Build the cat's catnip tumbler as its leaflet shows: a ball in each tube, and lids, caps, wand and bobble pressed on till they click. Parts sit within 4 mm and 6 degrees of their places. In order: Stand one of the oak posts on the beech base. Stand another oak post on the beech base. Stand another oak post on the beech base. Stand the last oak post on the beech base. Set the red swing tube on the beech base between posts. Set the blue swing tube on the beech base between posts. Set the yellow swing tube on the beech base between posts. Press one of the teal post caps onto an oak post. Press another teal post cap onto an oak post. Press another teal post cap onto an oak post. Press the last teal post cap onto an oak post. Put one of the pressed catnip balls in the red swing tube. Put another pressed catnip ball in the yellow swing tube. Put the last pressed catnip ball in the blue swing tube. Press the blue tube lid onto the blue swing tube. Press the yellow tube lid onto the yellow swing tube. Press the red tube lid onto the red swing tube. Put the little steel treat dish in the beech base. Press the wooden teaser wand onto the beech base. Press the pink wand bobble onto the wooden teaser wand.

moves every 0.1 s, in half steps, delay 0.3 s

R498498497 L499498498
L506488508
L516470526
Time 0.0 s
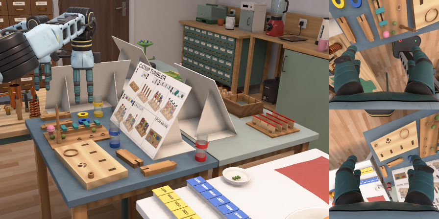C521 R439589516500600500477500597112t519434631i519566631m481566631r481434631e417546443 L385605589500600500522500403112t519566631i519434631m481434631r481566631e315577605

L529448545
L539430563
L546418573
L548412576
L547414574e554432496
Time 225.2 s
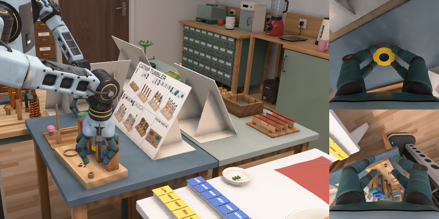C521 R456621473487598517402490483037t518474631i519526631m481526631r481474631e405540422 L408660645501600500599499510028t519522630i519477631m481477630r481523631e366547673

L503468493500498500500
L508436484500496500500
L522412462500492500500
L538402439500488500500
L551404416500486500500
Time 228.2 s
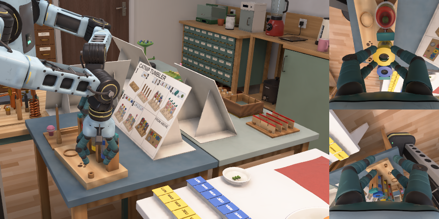C521 R456621473487598517402490483037t518474631i519526631m481526631r481474631e405540422 L444619537499600500580500559027t519521629i519478631m481478630r481522630e433559613

L498500504499500498500i501544471m501543473r501458472
Li501544471m501543473r501458473
Li501544471m501543473r501458473
Li501544471m501543473r501457473
Li501544471m501543473r501457473
Li501544471m501543473r501457473
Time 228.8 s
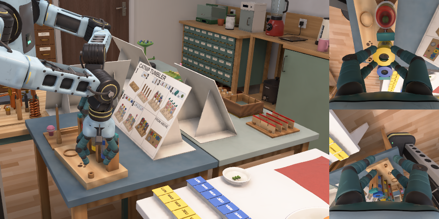C521 R456621473487598517402490483037t518474631i519526631m481526631r481474631e404540422 L444619537500600500580500559027t519521629i519478631m481478630r481522630e433559613

Li501544471m501543473r501457473
Lt499473488i501544471m501543473r501457473
Li501544471m501543473r501457473
Li501544471m502543473r502457473
L497498502i502544471m502542473r502457473
Li502544471m502542473r502457473
Li502544471m502542473r502457473
Li502544471m502542473r502457473
Li502544471m502542473r502457473
Li502544471m502542473r502457472
Lt498474488i502544471m502542473r502457472
L498502504i502544471m502542473r502457472
L499506506503500500500i502544471m502542473r502457473
L500512507i502544471m502542473r502457473
L499518506i502544471m502542473r502457473
L498518504i502544471m502542473r502457473
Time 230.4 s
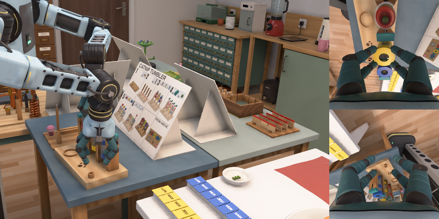C521 R456621473487598517402490483037t518474631i519526631m481526631r481474631e404540422 L444619538500600500580500559027t519521629i519478631m481478630r481522630e433559613

L497516502i502544471m502542473r502457472
L498514501i502544471m502542473r502457472
L498514501i502544471m502542473r502457472
L497516502i502544471m502542473r502457473
L497518502i502544470m502542473r502457472
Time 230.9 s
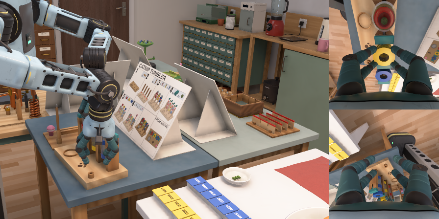C521 R456621473487598517402490483037t518474631i519526631m481526631r481474631e404540422 L444623538500600501580500559027t519521629i519478631m481478630r481522630e433560613

L497520502i502544470m502542473r502457472
Li502543471m502542473r502457472
Lt499472486i500543473r500457473
hold
hold
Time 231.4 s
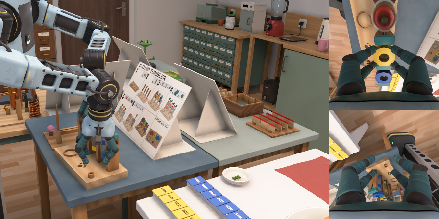C521 R456621473488598517402491483037t518474631i519526631m481526631r481474631e405540422 L445624538500600501580499559027t519521629i519478630m481478630r481522630e432561613

hold
hold
hold
L497508502
L497502502
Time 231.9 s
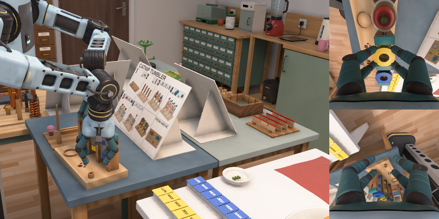C521 R456621473488598517402490483037t518474631i519526631m481526631r481474631e405540422 L445624538500600501580499559027t520521629i519478630m481478630r481522630e432561613

L497494502
L497488502
L497488502
L497490502
hold
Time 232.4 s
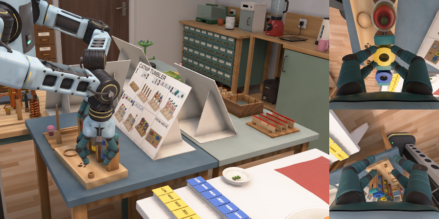C521 R456621473487598517402490483037t518474631i519526631m481526631r481474631e405541422 L445624538500600501580500559027t520521629i519478631m481478630r481522630e432561613

hold
hold
hold
hold
L497504502
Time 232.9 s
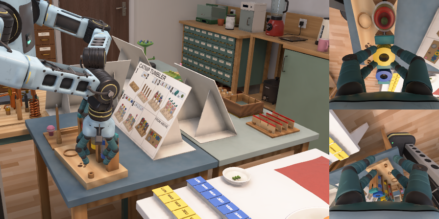C521 R456621473488598517402490483037t518474631i519526631m481526631r481474631e404540422 L444622538500600501580500559027t520521629i519478631m481478630r481522630e433560613

L497510502t499479491i500535482m500534483r500466482
L497510502t500492498i500513496m500513496r500487496
L498506501t500501500i500499500m500499500r500501500
Lt500503500i500497500m500497500r500503500
Lt500505500i500496500m500496500r500505500
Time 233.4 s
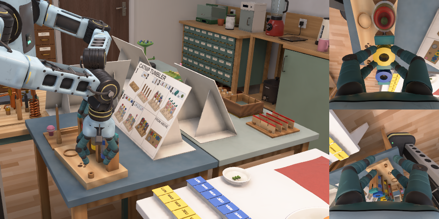C521 R456621473487598517402490483037t518474631i519526631m481526631r481474631e404540422 L444623538500600501580500559027t520521629i519478631m481478630r481522630e432561613

Lt499511501i500490500m500490500r500510500
Lt499512501i500490499m500489500r500511500
Lt498507501i500493500m500493500r500507500
Lt499502501i500498500m500497501r500502501
Lm500500501
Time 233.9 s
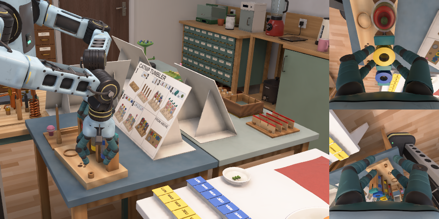C521 R456621473487598517402490483037t518474631i519526631m481526631r481474631e404540422 L445624538500600501580500559043t520529630i519470631m481471630r481529631e432561613

L498496504r500499500
L500472507
L501448519499498498500
L500440549499494498500
L497446586500490500500t500499500i500501500m500502500r500499500
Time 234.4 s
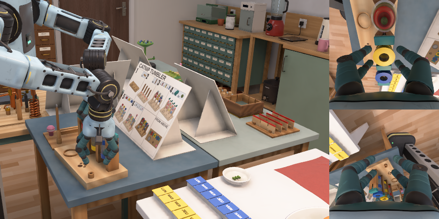C521 R456621473487598517402490483037t518474631i519526631m481526631r481474631e404540422 L444624538500600501580500559051t519534631i519466631m481466631r481533631e432561613

L490468617500484500500m500501500r500500501
L485486635501482502500
L481504643501480502500e445484627
L479514644501480502500
L479520644501478502500r500500499
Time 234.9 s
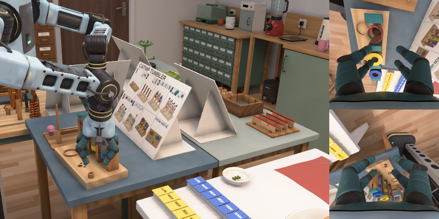C521 R456621473487598517402490483037t518474631i519526631m481526631r481474631e404540422 L444614552501600500577500564050t519533631i519467631m481467631r481533631e431557625

L479524644501478502500
L481528643501476502500
L481532643501476502500
L483534644503476500500
L483534644502474499500
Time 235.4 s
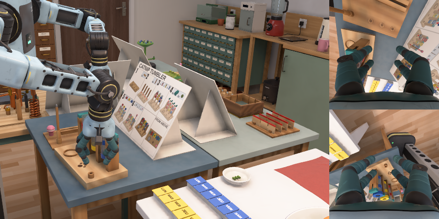C521 R456621473487598517402490483037t518474631i519526631m481526631r481474631e404540422 L441617582500600500566500575050t519533631i519467631m481467631r481533631e416554651

L487534641502474499500
L488536640500474500500
L494538641501476502500
L497538642503476500500
L503538640502476499500
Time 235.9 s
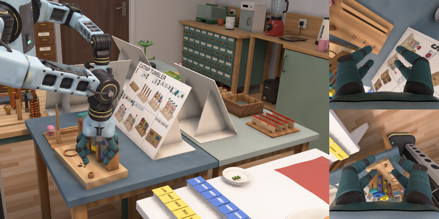C521 R456621473488598517402490483037t518474631i519526631m481526631r481474631e404541422 L438624611500600500552500586050t519533631i519467631m481467631r481533631e393551667

L507538639502476499500
L518538637502476499500
L527538635502476499500
L543538631502478499500e522504497
L557538623502480499500
